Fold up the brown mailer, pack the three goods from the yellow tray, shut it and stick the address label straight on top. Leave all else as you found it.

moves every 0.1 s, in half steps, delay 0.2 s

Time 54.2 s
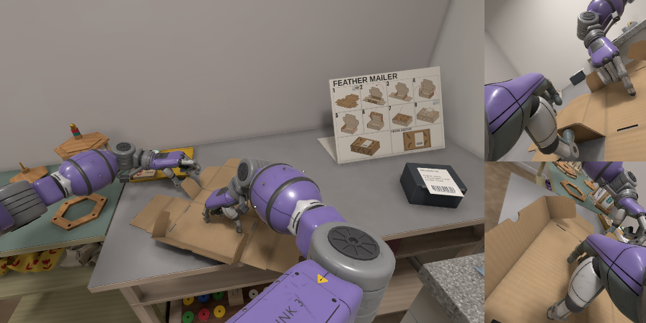C535 R477636369501600500408501540057t515499624i514599625m506544574r490540566e528575296 L453624407559581499420559502030t516484607i516422607m506456574r490460566e368590349

Ri500497501 L555506482499500506500
Ri500496500 L550518483499500506500t500500499
Ri500495500 L549526481499500506500e527500502
L543536486499500506500e528504500
Ri500494501 L537540488501500504500e529510497
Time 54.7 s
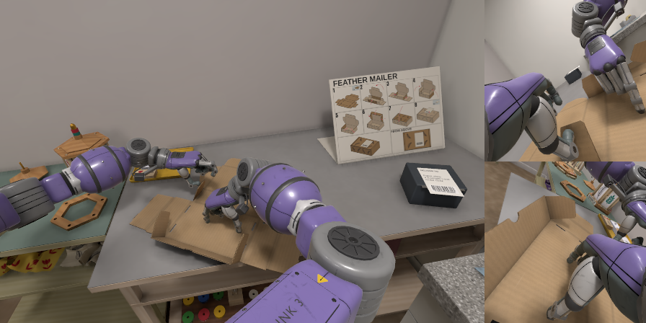C535 R477636369501600500408501540057t515499625i515598625m506544574r490540566e527575296 L466623402554584498416554502030t516484607i516422607m506456574r490460566e373589350

Rt500504500i500493501 L528550490501500504500
Rt501504500 L521554494501500507500
Ri501492502 L508518501500498510500
Rt501505500i501491502 L495470504500500513500i500501500
Ri501490502 L483434511500500510500
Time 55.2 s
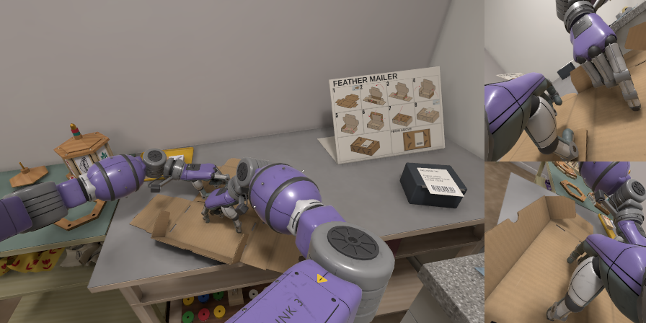C535 R477636369501600500408501540058t515498624i514598624m506544574r490540566e527575296 L474633399550586499414550502030t516484607i516422607m506456574r490460566e381592350

Ri500489502 L470418517500500510500t500501500
Rt500506501 L461422518499500511500e467442519
Ri500488502 L459426520499500511500e470442517
Ri501488502 L468448515499500508500
hold
